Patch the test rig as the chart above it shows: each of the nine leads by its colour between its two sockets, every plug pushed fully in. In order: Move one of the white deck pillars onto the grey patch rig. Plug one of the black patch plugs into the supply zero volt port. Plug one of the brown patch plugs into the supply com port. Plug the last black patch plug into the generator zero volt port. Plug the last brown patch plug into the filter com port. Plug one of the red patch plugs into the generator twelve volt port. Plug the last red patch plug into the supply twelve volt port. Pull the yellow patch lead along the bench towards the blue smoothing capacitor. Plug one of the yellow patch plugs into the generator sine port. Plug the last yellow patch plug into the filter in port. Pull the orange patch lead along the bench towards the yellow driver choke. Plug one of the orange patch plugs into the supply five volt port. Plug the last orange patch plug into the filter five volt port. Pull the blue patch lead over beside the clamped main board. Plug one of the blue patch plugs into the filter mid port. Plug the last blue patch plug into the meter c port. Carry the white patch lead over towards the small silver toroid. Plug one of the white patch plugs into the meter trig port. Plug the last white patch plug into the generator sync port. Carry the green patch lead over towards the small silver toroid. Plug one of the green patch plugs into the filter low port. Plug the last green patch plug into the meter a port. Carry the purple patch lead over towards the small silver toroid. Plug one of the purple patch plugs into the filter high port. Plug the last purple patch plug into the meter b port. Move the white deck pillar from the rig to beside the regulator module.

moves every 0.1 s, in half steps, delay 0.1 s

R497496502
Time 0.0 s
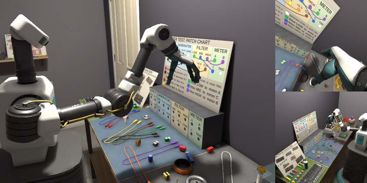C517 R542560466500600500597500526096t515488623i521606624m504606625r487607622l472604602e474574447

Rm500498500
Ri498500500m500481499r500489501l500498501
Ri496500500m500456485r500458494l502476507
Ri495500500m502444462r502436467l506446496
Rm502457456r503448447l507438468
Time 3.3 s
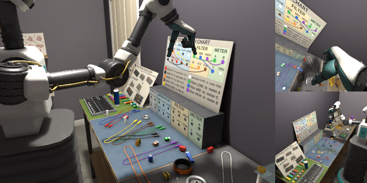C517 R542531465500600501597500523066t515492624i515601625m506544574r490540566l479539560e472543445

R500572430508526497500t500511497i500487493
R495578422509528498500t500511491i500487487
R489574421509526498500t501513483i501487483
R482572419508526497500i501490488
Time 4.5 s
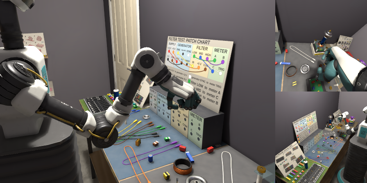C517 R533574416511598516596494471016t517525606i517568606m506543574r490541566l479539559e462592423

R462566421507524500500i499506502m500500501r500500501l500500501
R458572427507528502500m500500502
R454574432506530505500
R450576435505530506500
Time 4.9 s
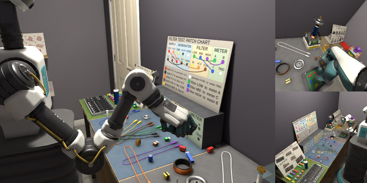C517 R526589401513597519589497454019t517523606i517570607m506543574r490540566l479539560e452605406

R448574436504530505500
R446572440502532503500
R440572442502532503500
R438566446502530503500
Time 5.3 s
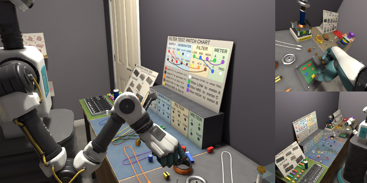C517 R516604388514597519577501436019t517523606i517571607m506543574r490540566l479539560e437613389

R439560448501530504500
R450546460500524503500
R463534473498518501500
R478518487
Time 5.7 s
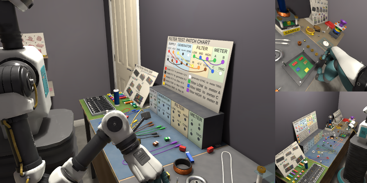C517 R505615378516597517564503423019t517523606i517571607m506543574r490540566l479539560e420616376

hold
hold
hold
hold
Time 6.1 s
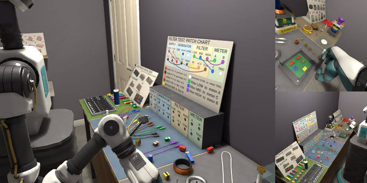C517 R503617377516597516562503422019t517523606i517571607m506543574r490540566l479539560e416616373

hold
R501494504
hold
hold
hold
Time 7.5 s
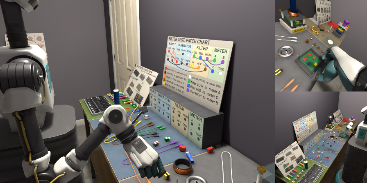C517 R505617398515597517566503425019t517523606i517571607m506543574r490540566l479539560e419616392

B510558530
B510562533
B510566535
B510568536
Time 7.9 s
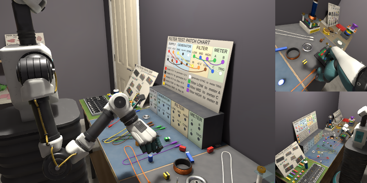C517 R506617432514597518573503431019t517523606i517571607m506543574r490540566l479539560e420616418

B511571537
B511573538
B512574539
B511573539
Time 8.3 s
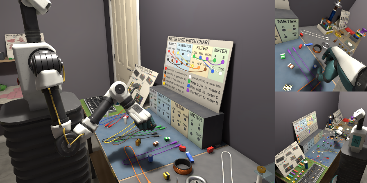C517 R502617474511597519580503440019t517523606i517571607m506543574r490540566l479539560e418616450

B511573539
B511571537
B511569536
B510564534
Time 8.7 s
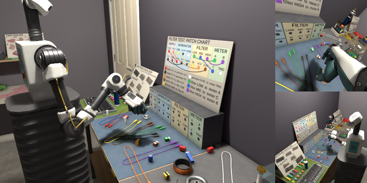C517 R493617517509597521586503449019t517523606i517571607m506543574r490540566l479539560e413616483

B510561532
B509557530
B508551527
B508545524
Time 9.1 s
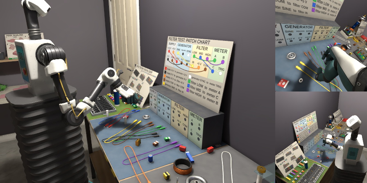C517 R482617552507597521590503457019t517523606i517571607m506543574r490540566l479539560e406616510

B507537520
B505532517
B504524512
B503516508
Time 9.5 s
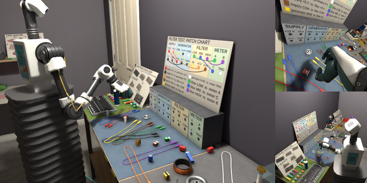C517 R473617575506597521593502463019t517523606i517571607m506543574r490540566l479539560e400616528

B502509505
hold
hold
hold
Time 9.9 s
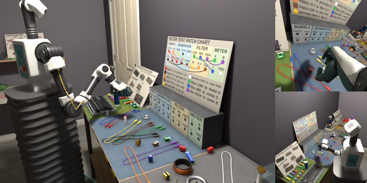C517 R470617581506597522593502465019t517523606i517571607m506543574r490540566l479539560e398616533

hold
hold
hold
hold
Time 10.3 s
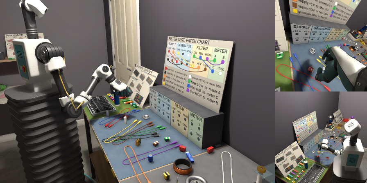C517 R471617580506597522593503465019t517523606i517571607m506543574r490540566l479539560e398616533

hold
hold
R497506490500508500500
R496518478498516501500
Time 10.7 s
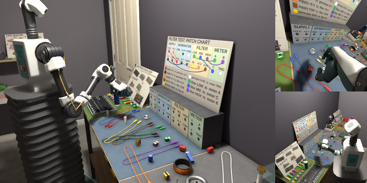C517 R470617580506597522593503465019t517523606i517571607m506543574r490540566l479539560e398616533

R495532464496526501500
R497540455496532501500
R496546451494536499500
R496548448496536501500
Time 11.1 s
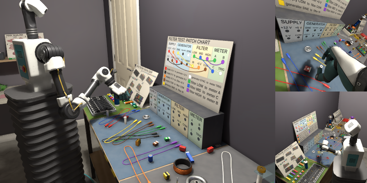C517 R470623574508598519587502450019t517523606i517571607m506543574r490540566l479539560e395616529

R496542451496534501500
R497534455496532501500
R496534468496524501500
R497536482497514500500
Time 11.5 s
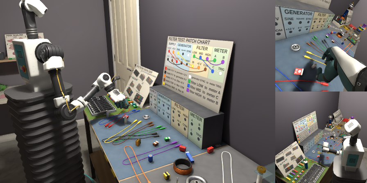C517 R470632563512598514573501431019t517523606i517571607m506543574r490540566l479539560e392615522

R498526494497506500500
hold
hold
hold
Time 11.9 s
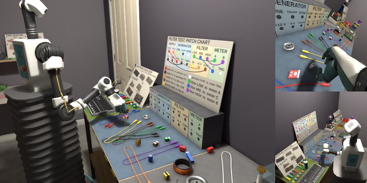C517 R470637560513599512568500427019t517523606i517571607m506543574r490540566l479539560e390615521

R504510505
R507524510
R512540513500498500500
R514550515
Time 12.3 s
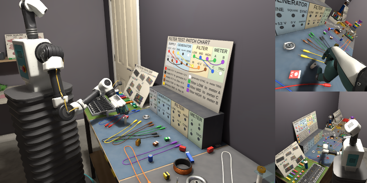C517 R471640561513599511568500427019t517523606i517571607m506543574r490540566l479539560e390615522

R508552511
R502546506
R500536503
R498524501
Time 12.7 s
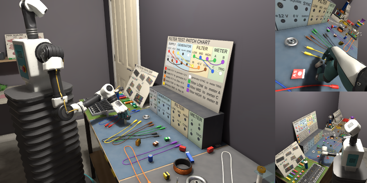C517 R472650563512599512569500427019t517523606i517571607m506543574r490540566l479539560e388616525

R498512501
hold
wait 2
Rt501505500i501495500
hold
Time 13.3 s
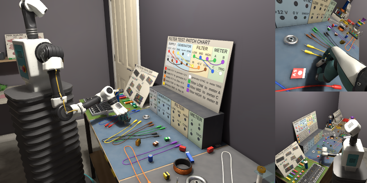C517 R472653563513599512569500427019t517523606i517571607m506543574r490540566l479539560e386616526

hold
Rt500502500i500495500
Rt500501500
Rt499497500i500495500
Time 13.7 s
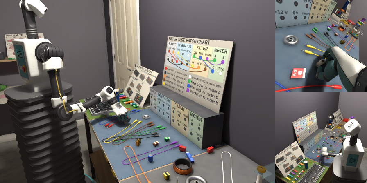C517 R472653563513599512569500427012t517528606i518565607m506543574r490540566l479539560e386616526

Ri501495500
Rt500497500i501495500
Ri500495500
Ri500495500
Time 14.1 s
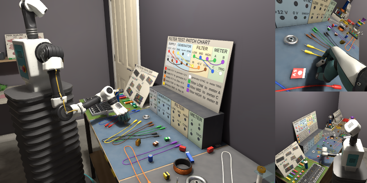C517 R472653563513599512569500427011t517525606i518559608m506543574r490540566l479539560e386616526

Ri500495500
Ri501495500
Rt500501500i500499500
Rt500504499i500498498m500500499r500500499l500500499
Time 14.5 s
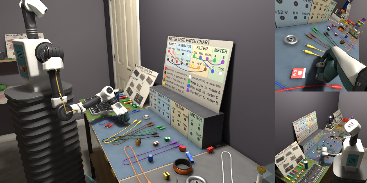C517 R472653563513599512569500427009t517525606i519554608m506543574r490540566l479539560e386616526

Rt501507498i501496497m500500497r500500497l500500497
Rl501500497
Rt500505499i501494497m500500497r500500497
Rm500500497r500500497l501501497
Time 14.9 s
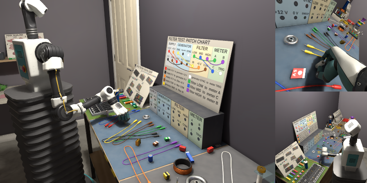C517 R472653563513599512569500427005t518529606i519555608m507543572r490540564l479539557e386616526

Rm500500497
Rt499502498m500500497r500500497
Rm500500497r500500497l500500498
hold
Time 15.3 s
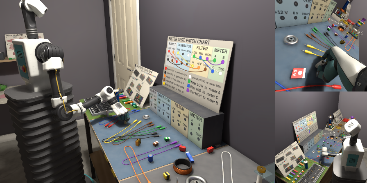C517 R472653563513599512569500427004t518530607i518555609m507544568r490540561l479540555e386616526

Rm500500497r500501497l500500498
hold
hold
Rm500501498r499501499l500501499
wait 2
R500486503t499505497i502489493r500501499l500501499
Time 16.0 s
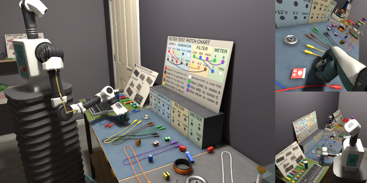C517 R472653563513599512569500427005t518530606i519555609m507544563r490542557l479541552e386616526

R500474503t500506497i503488492
R500458503r500501499
R500448503i499489493
R502434503i503488492
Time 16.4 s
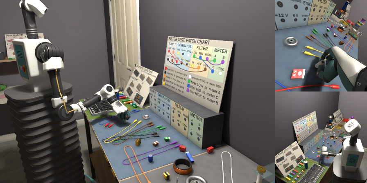C517 R472649563513599512569500427004t518531607i518556609m507545563r490542556l478542551e388616525

R511424504501500502500
R530416513
R549414523500500500500
R564416530
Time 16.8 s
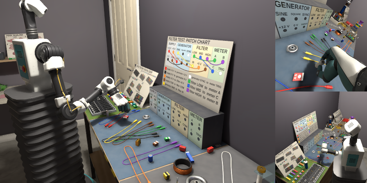C517 R475635564512598513569501427004t518531607i518556609m507545563r490543556l478542551e395615525

R568420532
R571422532
R570422530
R570420530
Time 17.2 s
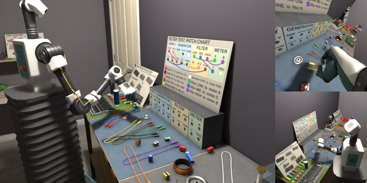C517 R488620569512598512569501427004t518531607i518556609m507545563r490543556l478542551e412611535

R571424532
R578434535
R583448535
R590464538
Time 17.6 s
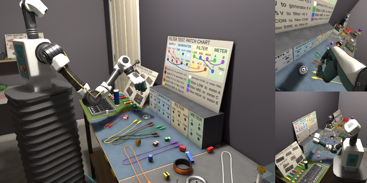C517 R503606576512599512569501427004t518531607i518556609m507545563r490543556l478542551e427603548

R594476540
R595486541t498504496
R595490541
R587496537
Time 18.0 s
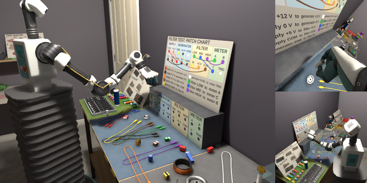C517 R522601583511599512569501427004t518531607i518556609m507545563r490543556l478542551e437592562

R574504532
R552518524
R535530517
R519532509
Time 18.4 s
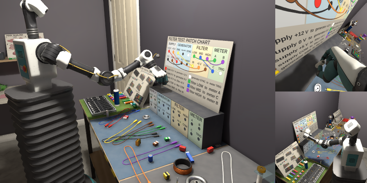C517 R538602590511599512569501427004t517531607i518556609m507545563r490543556l478542551e444580573

R506526505
R500514503
hold
R497498500
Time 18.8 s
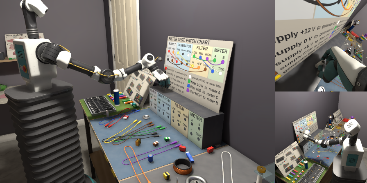C517 R541608591512599512569501427004t517531607i518556609m507545563r490543556l478542551e444578574

hold
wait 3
R495494496
hold
hold
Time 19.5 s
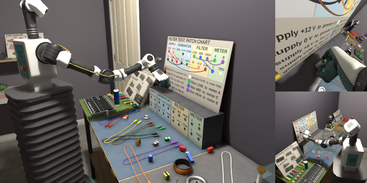C517 R541608591512598512569500427004t517531607i518556609m507545563r490543556l478542551e444579574

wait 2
R496496501
R496498501t499504497i503487491
R496500501
R496502501
R496504501
